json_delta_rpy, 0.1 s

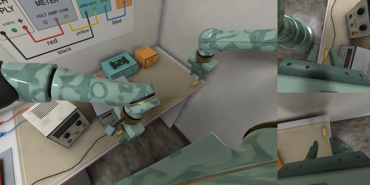R 414 -485 906, 3 -18 -98, -97 -24 1, 38. L 298 -28 908, 2 42 -91, 98 15 10, 38. Base. Head -25 54. Camera 132 -31 1368, 54 -25 -81, -42 -91 0

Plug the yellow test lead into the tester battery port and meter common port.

{"base": {"forward": 2.6, "left": 2.7, "turn_left": -1.2}}
